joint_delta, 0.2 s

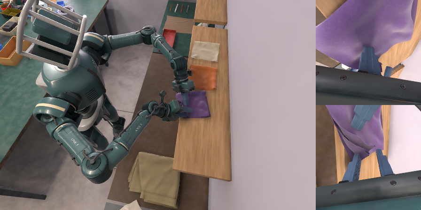R joints 102 36 -100 106 46 -49 -22, 597 -55 1186, 78 34 -52, 48 21 85, 33. L joints 95 26 -86 81 95 -60 -73, 591 13 1169, 32 -50 -80, 70 -45 56, 0. Torso joints 498. Base. Camera 526 -489 1929, -9 52 -85, 99 17 0

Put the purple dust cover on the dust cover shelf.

R495500499501493501503500 L499499500499501500499501
